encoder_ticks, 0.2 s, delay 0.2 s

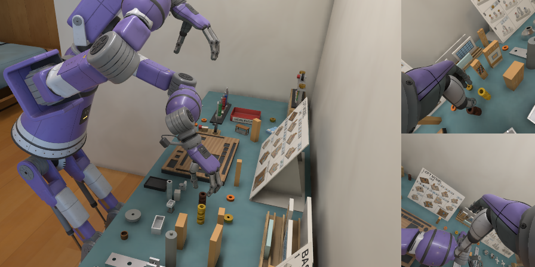R joints 140 20 -61 95 79 -115 69, 462 -26 1304, 0 0 -100, 100 0 0, 96, tips 15 -12 123, 21 106 124, 4 106 125, -13 107 122. L joints 100 -1 -85 78 41 -76 67, 544 -160 921, -1 0 -100, -97 26 1, 36, tips 15 -21 124, 24 -72 126, 7 -72 125, -10 -40 66. Torso joints 433. Base. Camera 721 -963 1552, -21 86 -47, 96 27 6
3638,2278,1357,3131,2948,736,2837,96,15,-12,123,21,106,124,4,106,125,-13,107,122,3188,2036,1081,2940,2512,1180,2811,36,15,-21,124,24,-72,126,7,-72,125,-10,-40,66,433,0,0,2048

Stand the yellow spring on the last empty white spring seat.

3638,2279,1358,3132,2948,737,2837,96,15,-12,123,21,106,124,4,106,125,-13,107,122,3187,2017,1081,2914,2503,1190,2807,36,15,-22,124,24,-72,126,7,-72,125,-10,-40,65,433,0,0,2048
